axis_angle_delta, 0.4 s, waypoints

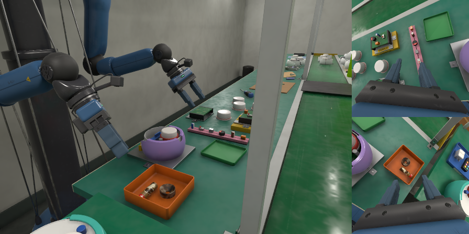R 447 -137 131, 58 13 -81, 66 -65 37, 60. L 429 294 131, 60 14 -79, -33 -86 -40, 46. Base. Camera 798 -455 383, -49 79 -36, 85 52 -2

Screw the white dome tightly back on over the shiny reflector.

done
